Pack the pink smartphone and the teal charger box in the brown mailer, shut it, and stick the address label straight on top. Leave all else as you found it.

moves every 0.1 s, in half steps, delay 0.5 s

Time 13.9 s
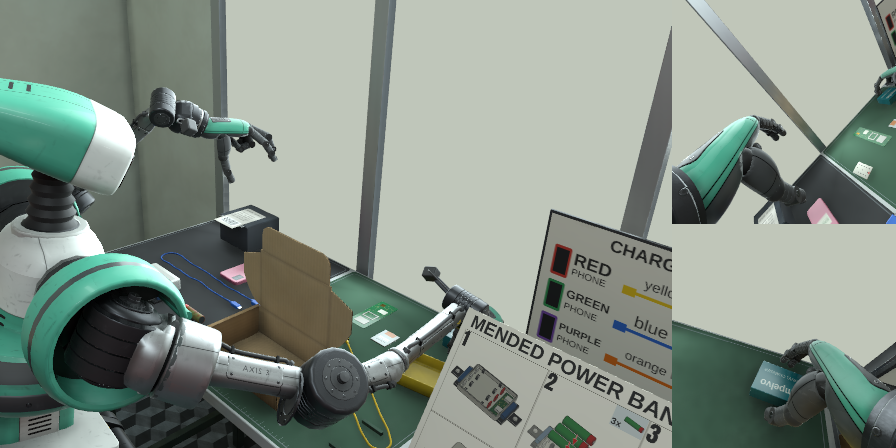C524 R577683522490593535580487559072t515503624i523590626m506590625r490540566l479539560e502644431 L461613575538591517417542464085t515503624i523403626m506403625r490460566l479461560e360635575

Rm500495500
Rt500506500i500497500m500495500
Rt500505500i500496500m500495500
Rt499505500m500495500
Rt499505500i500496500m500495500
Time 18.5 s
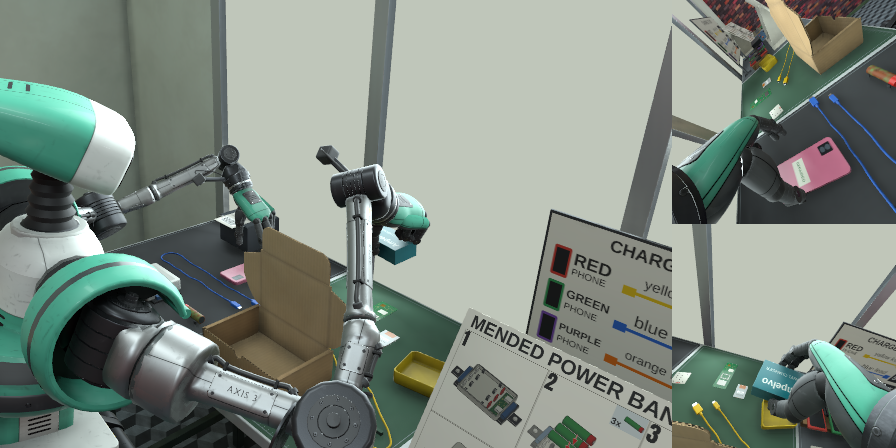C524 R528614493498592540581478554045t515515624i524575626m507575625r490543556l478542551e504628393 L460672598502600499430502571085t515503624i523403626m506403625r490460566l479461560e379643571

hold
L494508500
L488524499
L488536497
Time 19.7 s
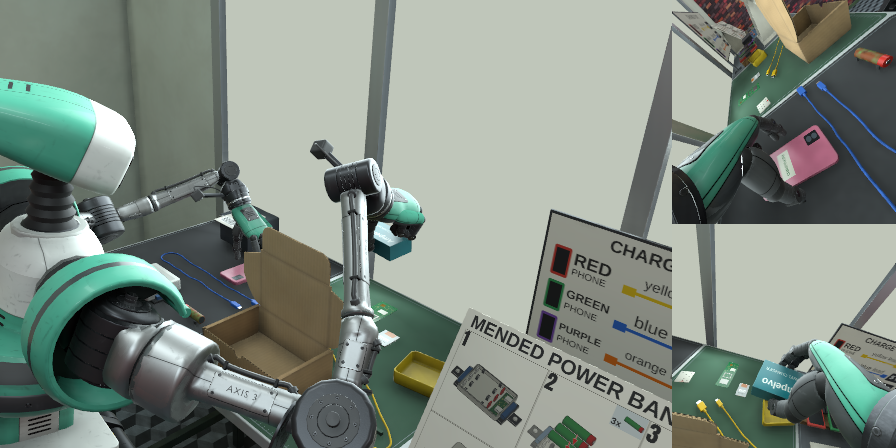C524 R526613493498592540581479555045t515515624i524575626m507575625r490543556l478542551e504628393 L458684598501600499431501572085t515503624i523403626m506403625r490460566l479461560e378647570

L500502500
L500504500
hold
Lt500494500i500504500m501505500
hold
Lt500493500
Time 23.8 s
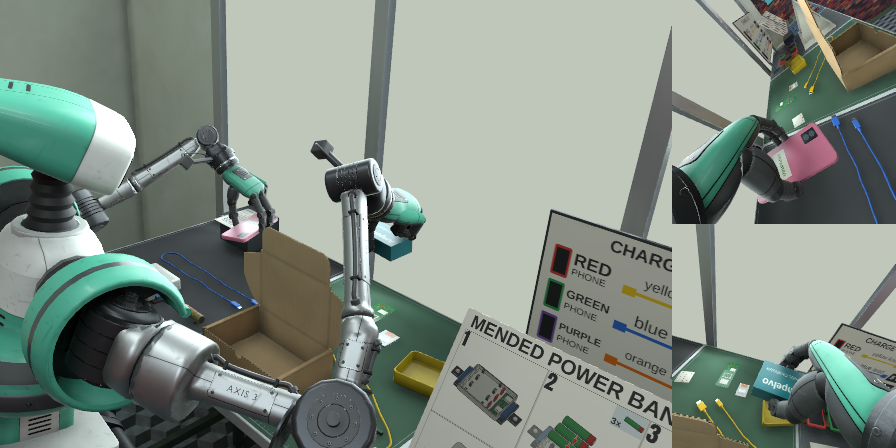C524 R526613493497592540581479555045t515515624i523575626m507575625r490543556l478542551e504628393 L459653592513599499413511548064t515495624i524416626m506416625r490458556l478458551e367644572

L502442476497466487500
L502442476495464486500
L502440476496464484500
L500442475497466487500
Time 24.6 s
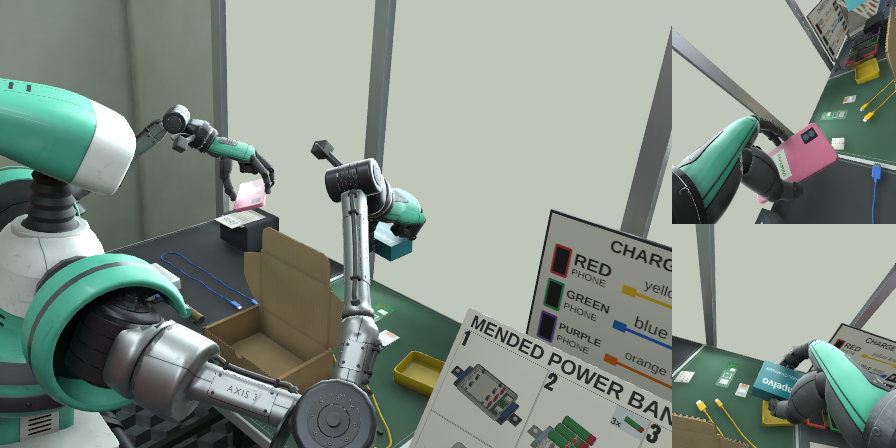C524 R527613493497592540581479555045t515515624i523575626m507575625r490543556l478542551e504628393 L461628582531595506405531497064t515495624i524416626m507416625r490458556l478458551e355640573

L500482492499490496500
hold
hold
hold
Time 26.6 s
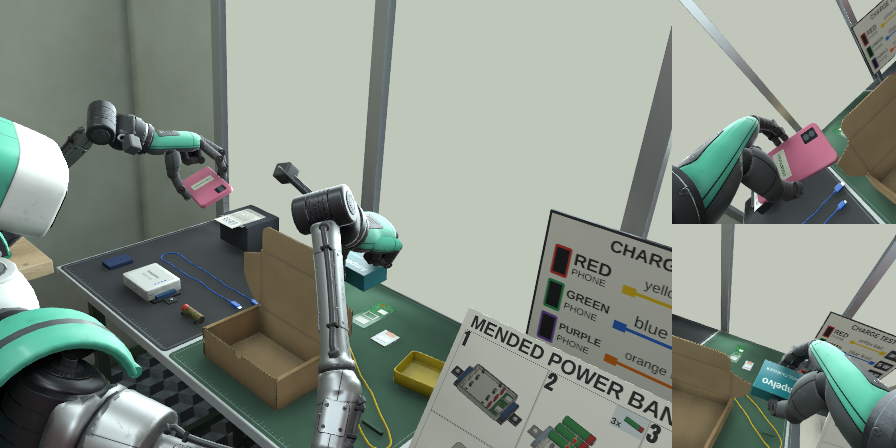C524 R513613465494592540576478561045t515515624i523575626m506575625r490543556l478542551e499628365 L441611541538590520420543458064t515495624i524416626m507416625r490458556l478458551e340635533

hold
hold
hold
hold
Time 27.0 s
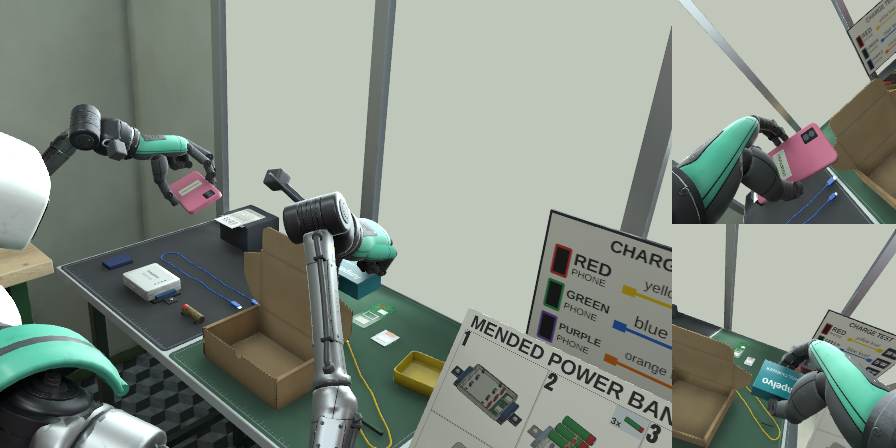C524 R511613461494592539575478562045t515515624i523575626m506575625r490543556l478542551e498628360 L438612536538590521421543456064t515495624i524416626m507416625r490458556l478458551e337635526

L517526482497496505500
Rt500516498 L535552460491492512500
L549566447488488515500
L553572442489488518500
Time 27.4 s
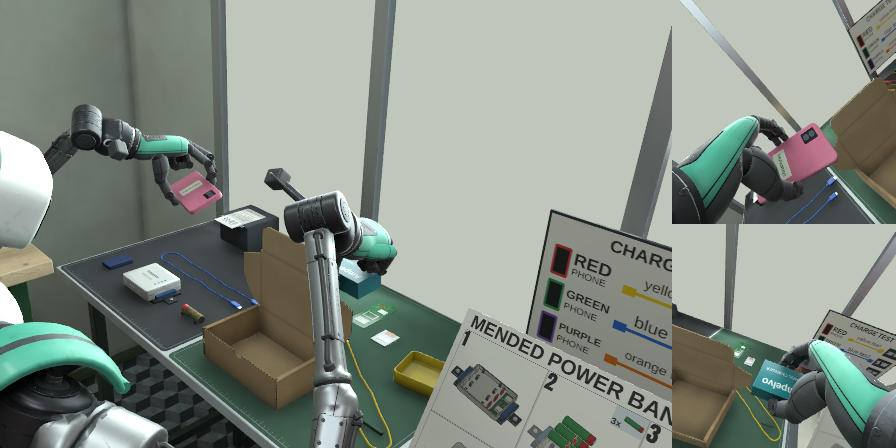C524 R511613461494592539575479562045t515515624i523575626m506575625r490543556l478542551e498628360 L438612536538590521421543456064t515495624i524416626m507416625r490458556l478458551e337635526

L553576440489488518500
L553576442487488517500
L552576443487488517500
L553576442487486517500
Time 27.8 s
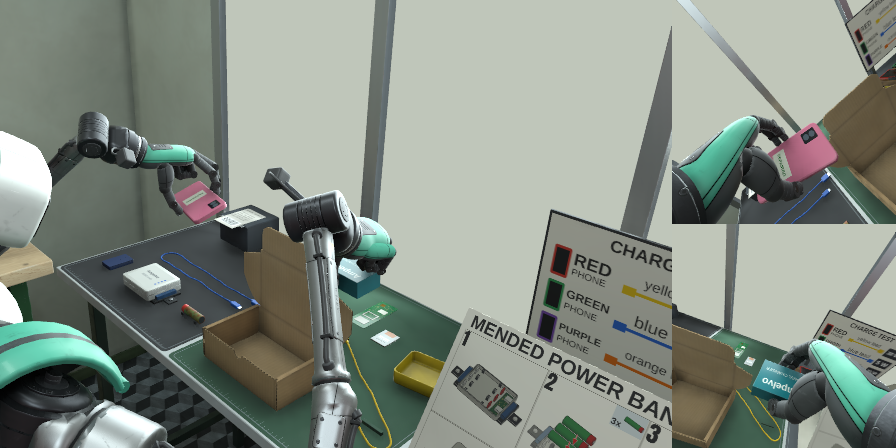C524 R510613461494592539575479562045t515515624i523575626m506575625r490543556l478542551e498628360 L441617533534592519421539453064t515495624i524416626m507416625r490458556l478458551e341637526

L553576440487486517500
L551574441490488516500
L545568448490490514500
L538556458491492512500
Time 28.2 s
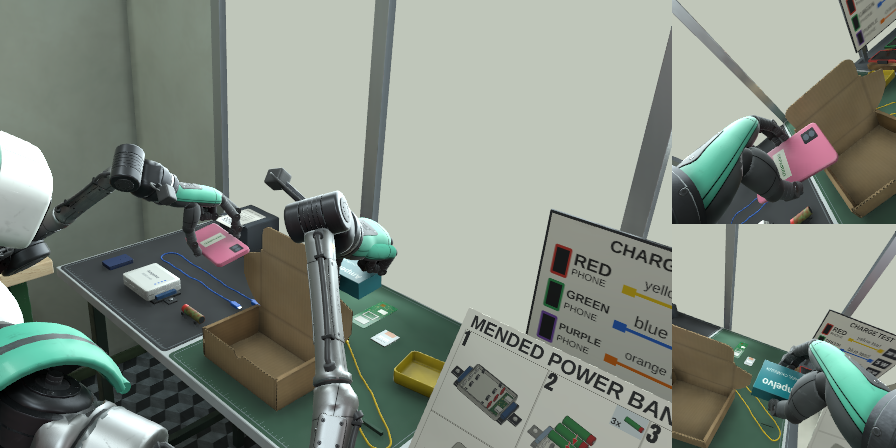C524 R511613461494592539575479562045t515515624i523575626m506575625r490543556l478542551e498628360 L452634520520597513422524443064t515495624i524416626m507416625r490458556l478458551e357641525

L521532475494494507500
L506510491
L498500499500500500500
hold
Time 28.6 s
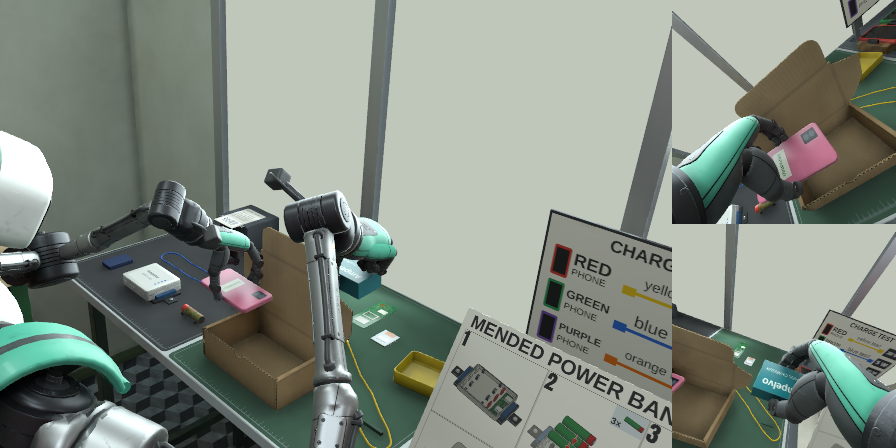C524 R511613461494592539575479562045t515515624i523575626m506575625r490543556l478542551e498628360 L464653506505600504426507433064t515495624i524416626m507416625r490458556l478458551e376647519

hold
hold
L518520496
L535544495500502500500
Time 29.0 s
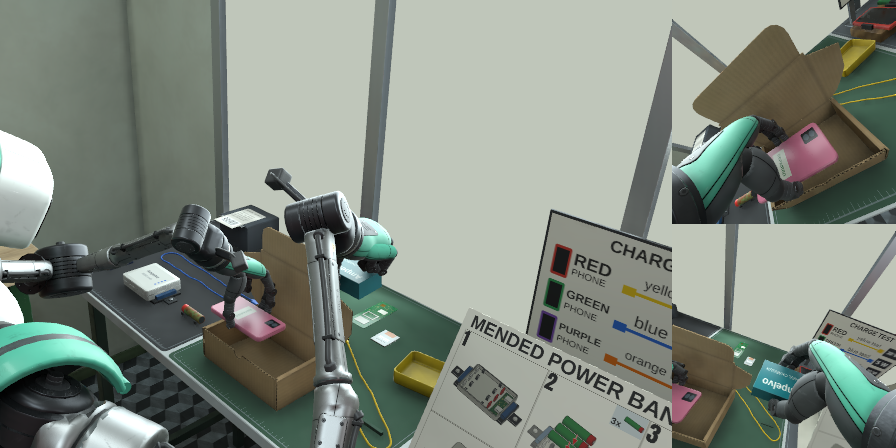C524 R511613461494592539575479562045t515515624i523575626m506575625r490543556l478542551e498628360 L468659501501600501429501430064t515495624i524416626m507416625r490458556l478458551e380648516

L536560495
L527564499e501516490
L516566502e491518494
L507562504e487520494
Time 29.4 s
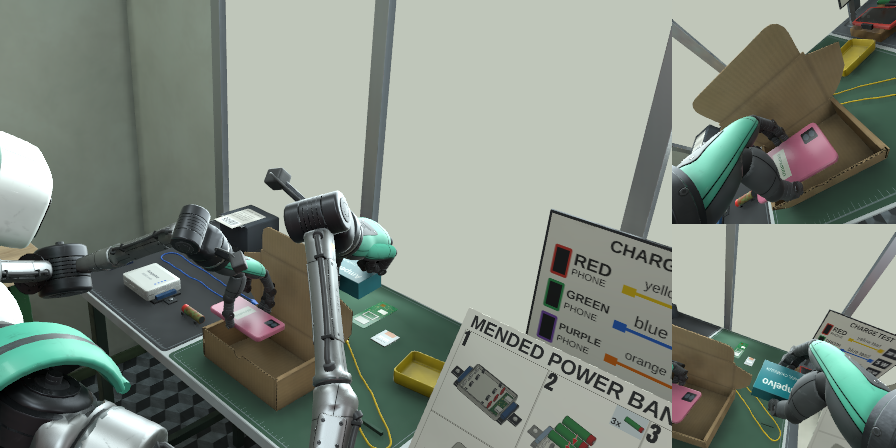C524 R511613461494592539575479562045t515515624i523575626m506575625r490543556l478542551e498628360 L468659501501600501428501430064t515495624i524416626m507416625r490458556l478458551e380648516

L503552503
L501540502
L500530500
L500520500
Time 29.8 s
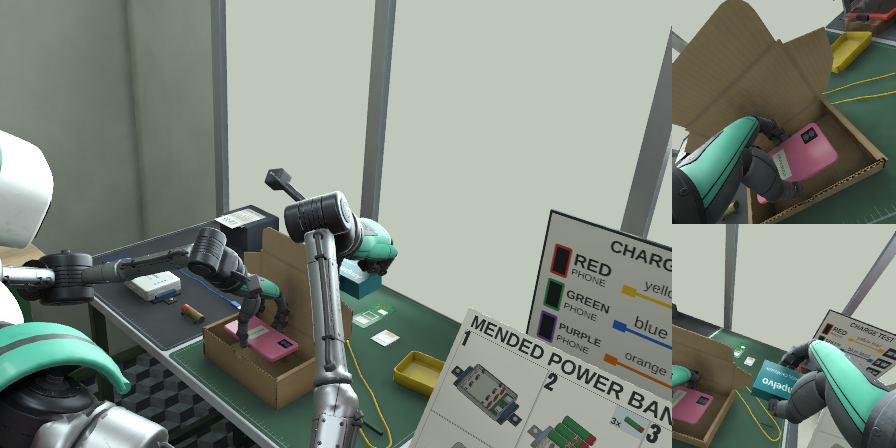C524 R511613461494592539575479562045t515515624i523575626m506575625r490543556l478542551e498628360 L474670501500600501428501431064t515495624i524416626m507416625r490458556l478458551e381651513

L500508500
hold
L498500499
hold
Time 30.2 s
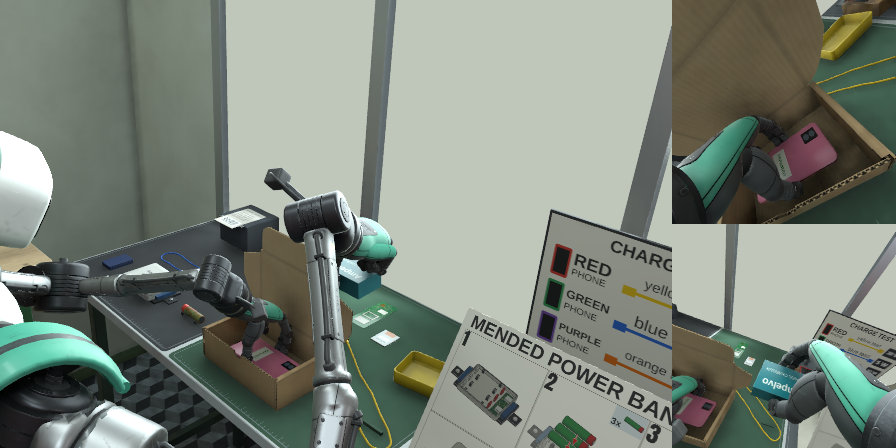C524 R511613461494592539575479562045t515515624i523575626m506575625r490543556l478542551e498628360 L476683501501600500428501431064t515495624i524416626m507416625r490458556l478458551e379656512

Lt500484499i499507499m500508499
Lt500495500i500502500m500503500
Lt500501500i500499500m500499500
Lt500501500i500499500
Lt500501500i500498500m500498500
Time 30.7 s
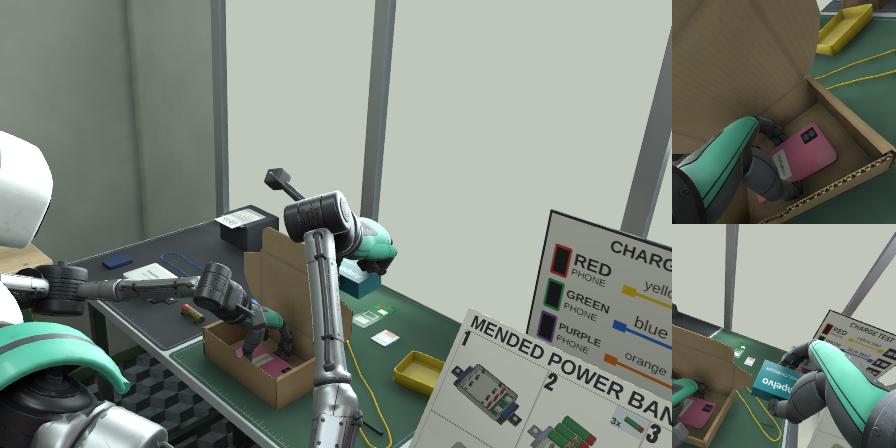C524 R511613461494592539575479562045t515515624i523575626m506575625r490543556l478542551e498628360 L476685501501600501428501431064t515495624i523416625m507416625r490458556l478458551e378656512

Lt500502500i500497500m500497500
L500500500t500504500i500494500m500493500r500501501l500501501
Lm500492500r500501504l500502504
Rt502516498 Lt499500500m500492500l500501503
Lm500494500r500501507l501501505
Lt500498500i500499500r500501505l501501504
Lr500501505l501501504
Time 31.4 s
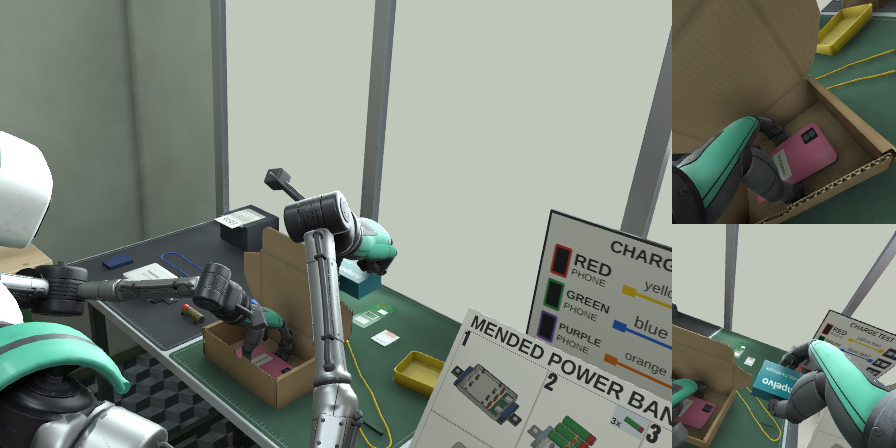C524 R511613461494592539575479562045t515515624i523575626m506575625r490543556l478542551e498628360 L476685501501600501428501431070t516498624i524413625m507414625r490458556l478458551e378656512

L500496500m499498500r500500502l500500502
L500478500
L499452498m499500500l500500501
L495424495
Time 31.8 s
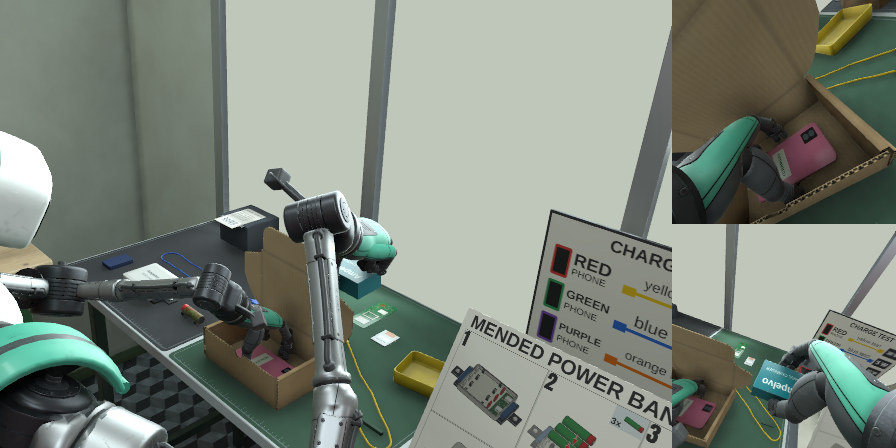C524 R511613461494592539575479562045t515515624i523575626m506575625r490543556l478542551e498628360 L476685501501600501428501431077t515500624i524408625m507406625r490460563l479460556e378656512

L487408493m500502500
L474404505495500495500m501503500e494468521
L457412524489500489500
L437434550480500482500
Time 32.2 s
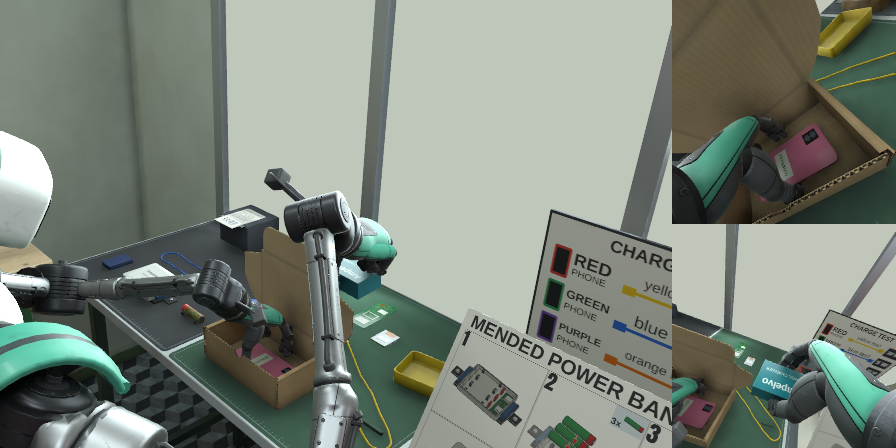C524 R511613461494592539575479562045t515515624i523575626m506575625r490543556l478542551e498628360 L476682501501600501428501431078t515499624i524408625m506405625r490460566l479461559e379656512

L424458569475500479500
L417470577471500476500
L419472578472500474500t500497500i500502500m500502500
L429476574474500474500t500494500m500503500
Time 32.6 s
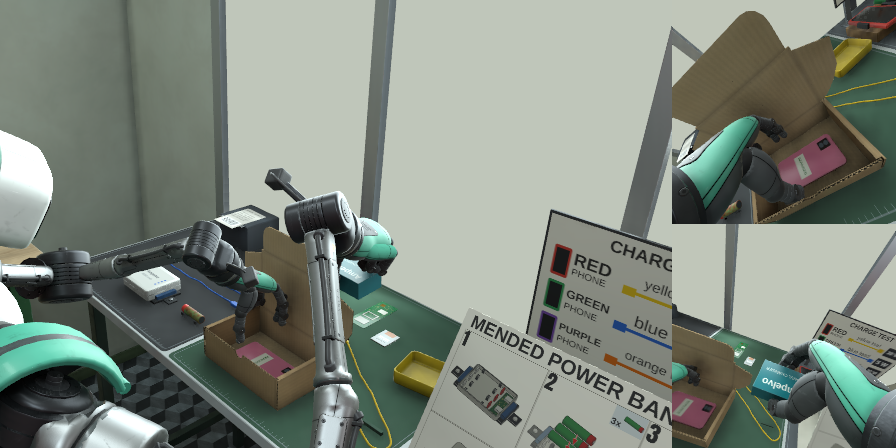C524 R511613461493592539575479562045t515515624i523575626m506575625r490543556l478542551e498628360 L472663501504600499428502431076t515499624i524408625m506407625r490460566l479461560e380650515

L444480570477500477500t500498500m500502500e408498496
L464488559480500482500t500499500e437496496
R497504503 L479494548485500486500t500494500i500504500m500504500r500500499l500500499
R483524518 L490500539489500489500t500497500i500502500m500502500r500500501l501500500
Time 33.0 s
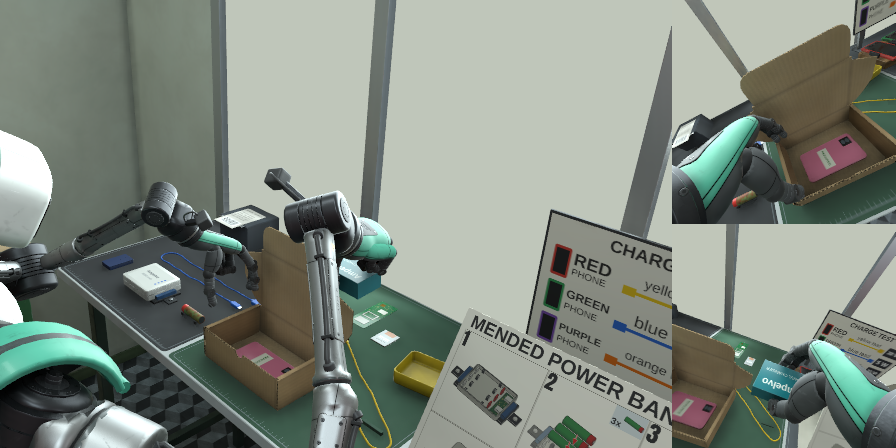C524 R511613461493592539575479562045t515515624i523575626m506575625r490543556l478542551e498628360 L457654515520596480428501431076t515499624i524408625m507408625r490460566l479461560e360651520

R464548536498500501500 L493500535488500491500t500495500i500505500m500505500r500500501
R450566549497498503500 L496502532490500491500t500495500i500505500m500505500
R444574554497498503500 L498502531492500492500i500507500m500507500
R442576555497498503500 L501502529492500492500t500496500
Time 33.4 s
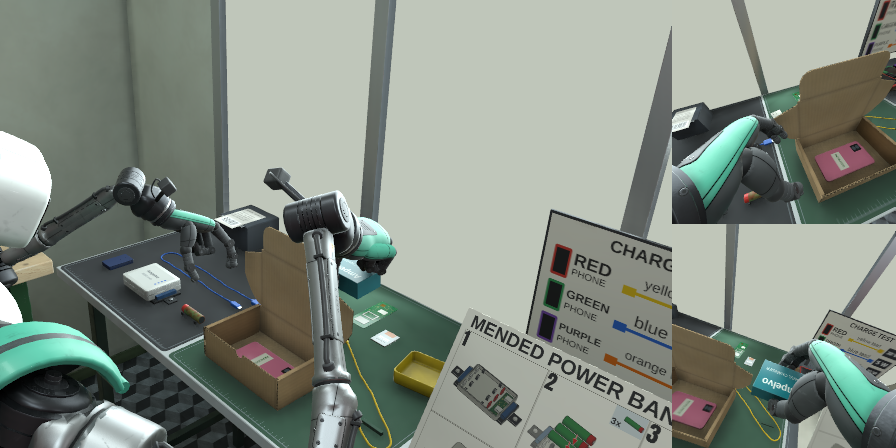C524 R511613461494592539575478562045t515515624i523575626m506575625r490543556l478542551e498628360 L447650528534587465428500431070t515495624i524410625m506410625r490460566l479461560e340652520

R442576555 L501502529492500492500t500496500i500505500m500505500
R442574555499498504500 L503504528492500492500i500505500m500505500
R442574555497498503500 L505504528490500491500t500494500i500507500m500507500
R444576554497498503500 L511504530490500491500t500496500m500505500
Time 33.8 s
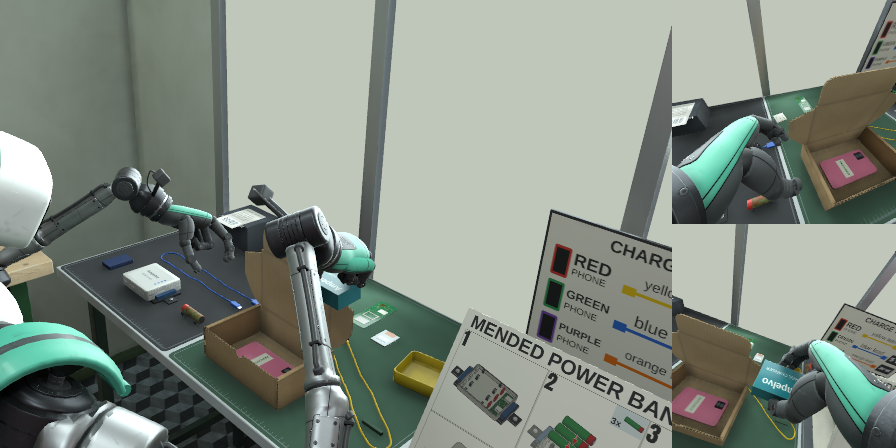C524 R503624469492592538575481563045t515515624i523575626m506575625r490543556l478542551e499632364 L446650535540582458428500431057t515489624i524416625m506416625r490460566l479461560e337653519

R444574554t500516498m500494499e486532546 L517504531489500489500t500494500i500505500m500505500
R450566549499500502500 L527506530487500486500i500505500m500505500
R459556539498500501500 L534508530487498486500t499496500i500505500m500505500
R475534522 L525506517490498491500t499496500i500504500
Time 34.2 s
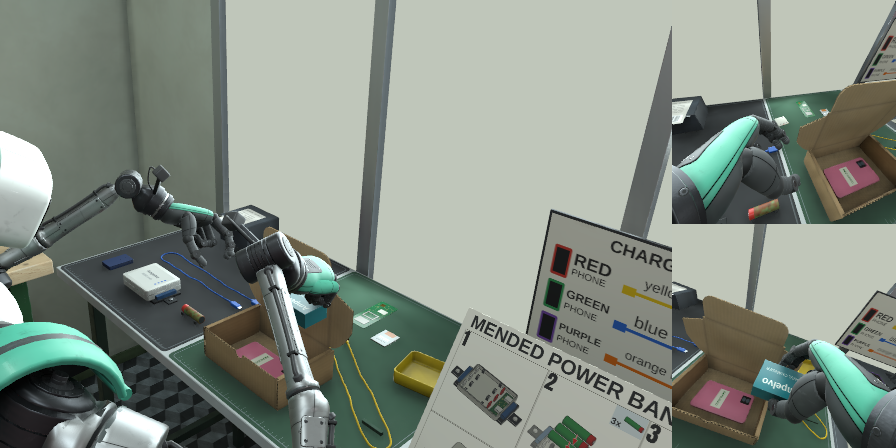C524 R490641481489593536575484564045t515515624i523575626m506575625r490543556l478542551e498639373 L447650541545576453428500431046t515484624i524423625m506423625r490460566l479461560e338654518

Lt500496500m500502500
Lt501495499i500503499m500503499r500500499l500500499
R499496498 Lt500499500i500501500m500501500l499500500
L500498500
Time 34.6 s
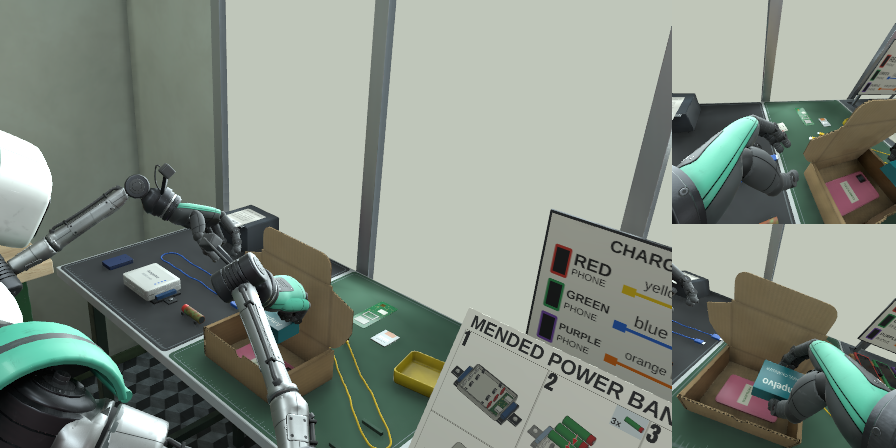C524 R479656492487593534575486565045t514515624i523575626m506576626r490543556l478542551e495646384 L451651548551567446427500431033t516478624i524430625m506430625r490460566l479461560e342656518

Lt500501501m500499501
R499512512 Lr500500501
R497532534 Lt500499500l501500500
R497552543
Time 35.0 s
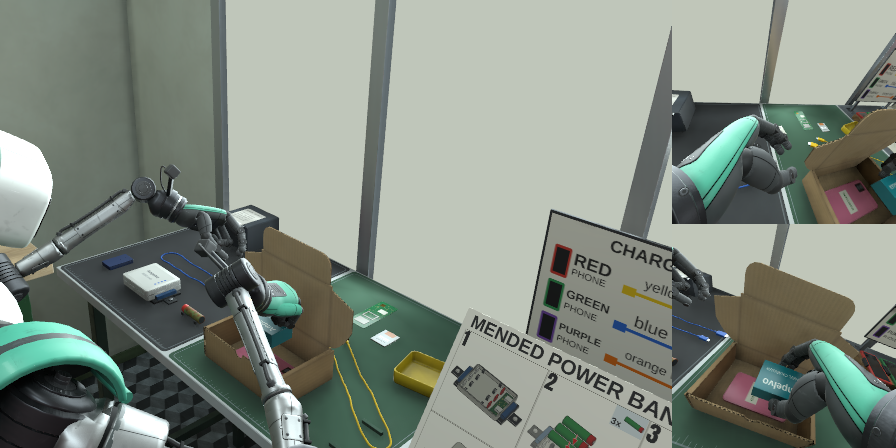C524 R477659494487593534575487565045t514515624i523575626m506576626r490543556l478542551e493649387 L454651549553564444428500431025t515473624i524434625m506434625r490460566l479461559e346657517

R501566535
R503568521502498501500
R504558509e492516492
R504544501500500500500
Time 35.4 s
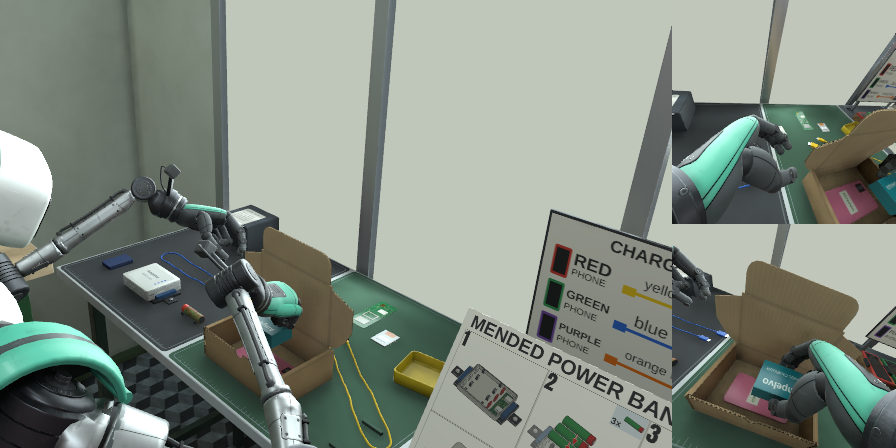C524 R477661496487593534575487565045t514515624i523575626m506576626r490543556l478542551e493649387 L454651549553564445428500431026t515474625i524433625m506433626r490460566l478461560e346657517

R502530501
R500520500t502516497m500493498
hold
hold
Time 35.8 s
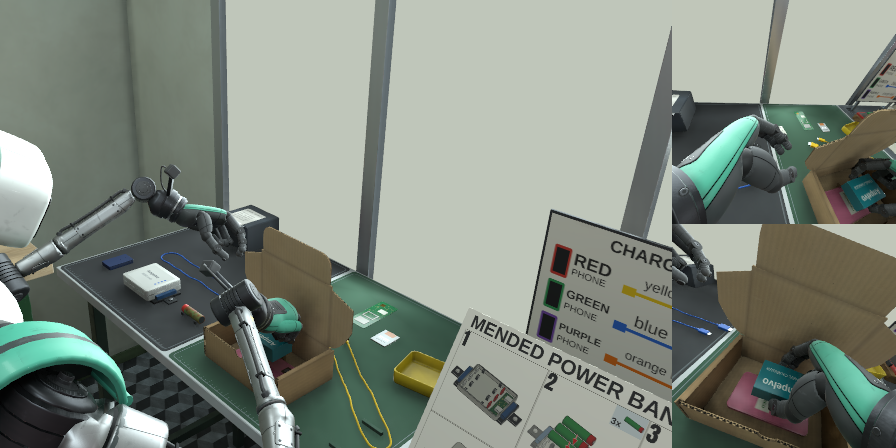C524 R478675503486593534574487566045t514515624i523575626m506576626r490543556l478542551e489655390 L454652549553564445428500431025t515473625i524433625m506433626r490460566l479461560e346657517

hold
hold
hold
hold
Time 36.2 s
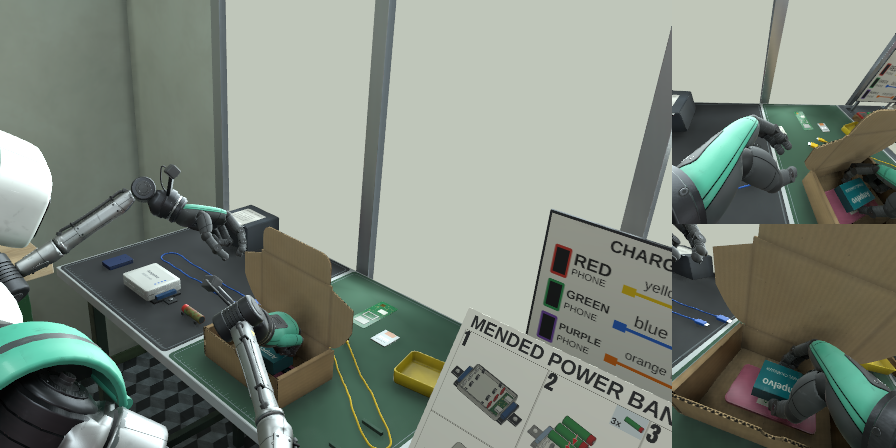C524 R478680503486593534574487566045t515515624i523575626m507576626r490543556l478542551e489656390 L454651549553564445428500431025t515473625i524433625m506433626r490460566l479461560e346657517

hold
Rt501508499i499496499m500497499
Rt499500500i500499500m500499500
R498498499t500499500i500501500m500501500
Rt500499500i500502500m500502500
Rt500499500i500503500m500503500
Rt500498500i500503500m500503500
Rt500497500i500505500m500504500r500498504l500500502
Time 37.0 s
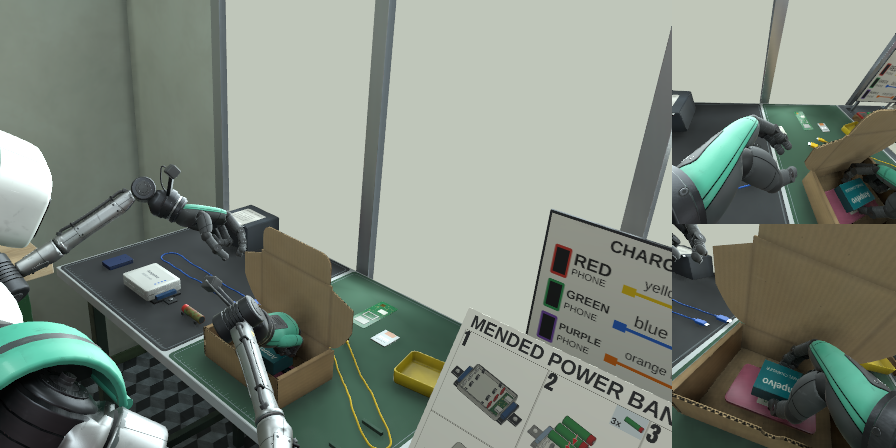C524 R478680503486593534574487566046t515515624i523576626m507576626r490543556l478542551e489656389 L454651549553564445428500431025t515473625i524433625m506433626r490460566l479461560e346657517

Rt500499500r500499503l500499503
Ri500502500r500498507l501497504
Rr500500504l501498505
Rr500500504l500500503
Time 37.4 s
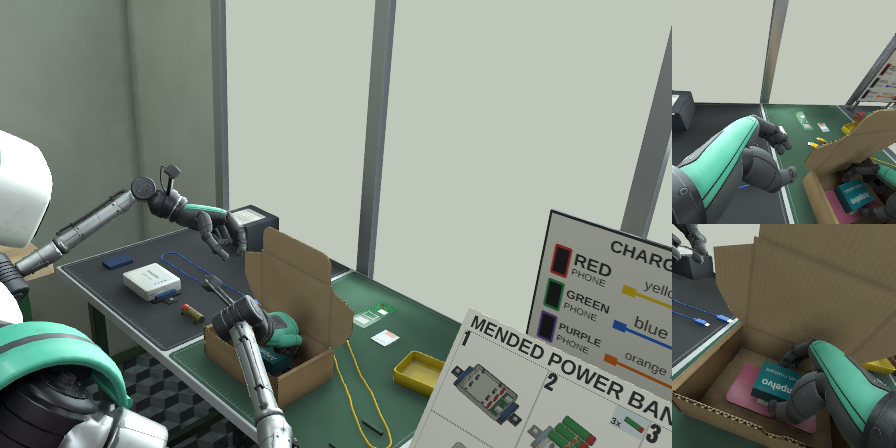C524 R478680503486593534574487566051t515512624i523578626m507579626r490543556l478542551e489656389 L454651549553564445428500431025t515473625i524433625m506433626r490460566l479461560e346657517

Rr500500502l500500503
R501488498r500500502
R501468498
R497444497r500499501l500500501
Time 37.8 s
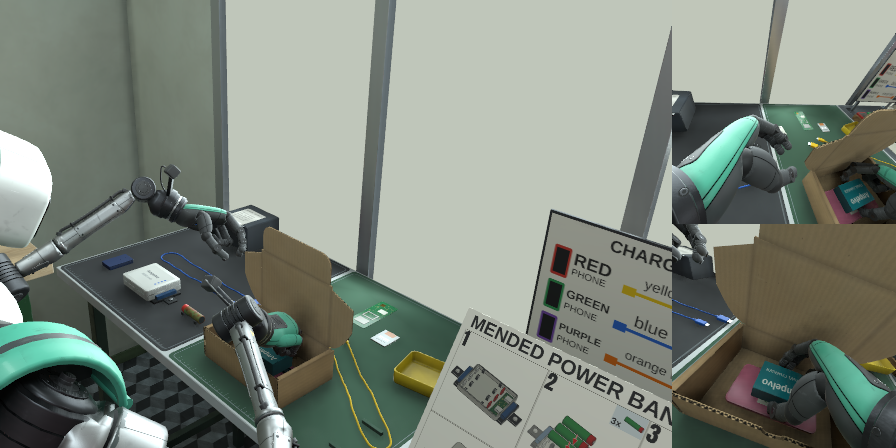C524 R478680503486593534574487566056t515511624i523582626m507582626r490541562l479539556e489656389 L454651549553564445428500431025t515473625i524433625m506433626r490460566l479461560e346657517

R491424494r500499501
R490410491502500501500t501503500m500498499r500499501e517468515
R492404492502498499500t501508500i500497500m500496499r500500499l501500499e517462515
R495400495504496499500t500504500i500496500m500497500r500500501l501500500e514462516
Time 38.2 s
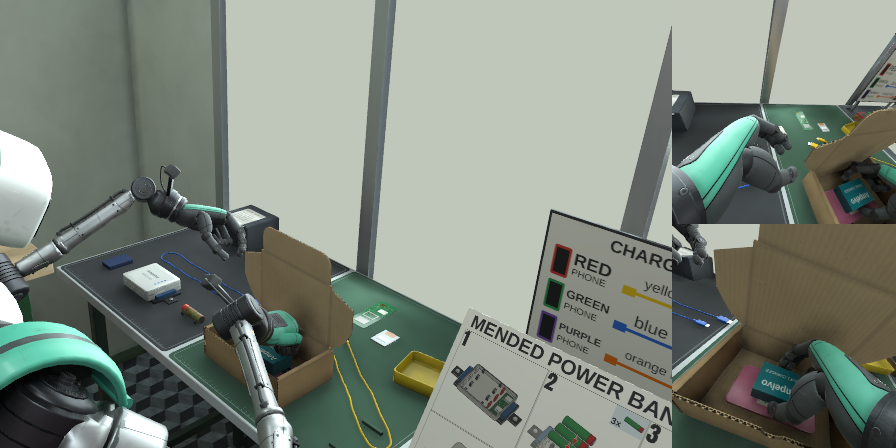C524 R478678503486593534574487566056t514511624i523582626m507582626r490541564l478539558e489656390 L454651549553564445428500431025t515473625i524433625m506433626r490460566l479461560e346657517

R499396498509494498500t500504500i500498500m500498500r499500500
R504400501509494498500t500501500i500498499m500499500r500500501l500500501
R509400506509494498500
R511404511t500506500i500496500m500497500r500500499l500500499
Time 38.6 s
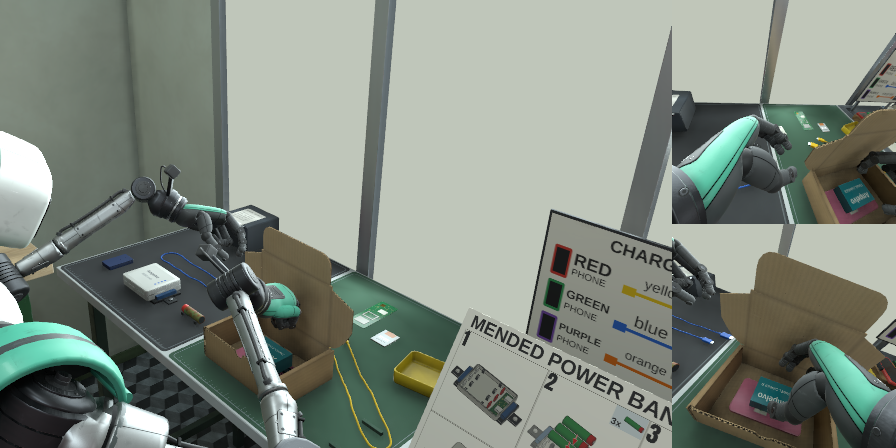C524 R476662502486593535574486566054t515513624i523582626m507581625r490540566l478539559e491651392 L454652549553564445428500431025t515473625i524433625m506433626r490460566l479461560e346657518

R515410514502498499500t500504500i500496500m500495500r500500501l501500500
R523422523t500504500i500496500r500500501l500500501
R531440531t500503500i500496500m500496500r500500501l500500501e501458529
R540462537t500503500i500496500m500496500
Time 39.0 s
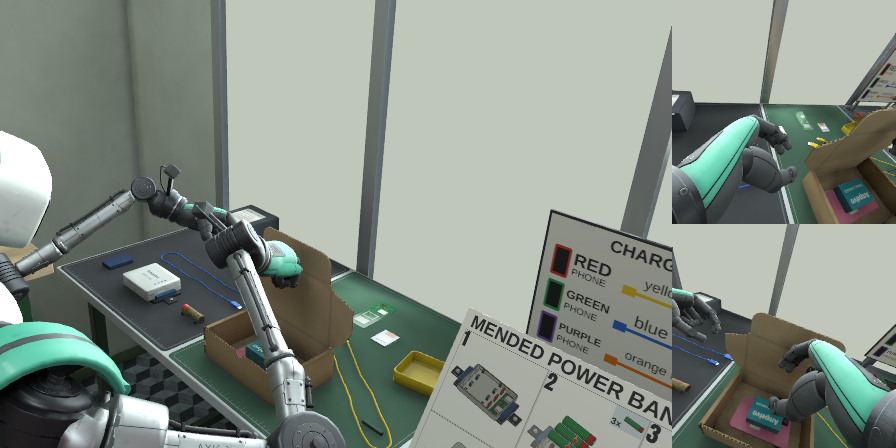C524 R476640502486591539571481568046t515517624i523578625m507578625r490540566l479539559e494643396 L454651549553564445428500431025t515473625i524433625m506433626r490460566l479461560e346657517

R547484541t500504500i500496500m500496500
R537498533i500496500m500496500
R519502515t500503499i500499500m500499500r500500499l500500499
R503500503t500508498i500497499m500497499r500500497l500500498
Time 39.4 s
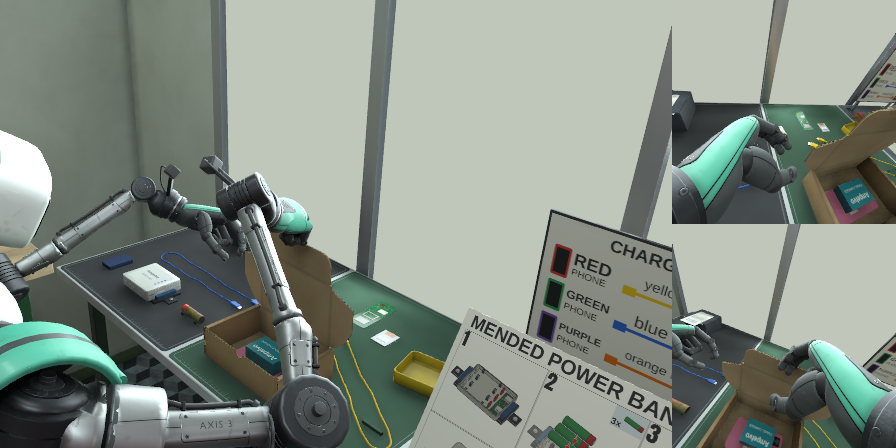C524 R480622506486590541570480568037t515522624i523574625m507573625r490540566l479539560e494635403 L454651549553564445428500431025t515473625i524433625m506433626r490460566l479461560e346657517

Rt499500500i501500500m499500500r500500499l501500500
Rt500503500i500498500m500498500l501500500
R500510500t501509498i499495500m500495499r500500498l500501498
R502530501t500499500i500501500m500500501r500500501l500500501
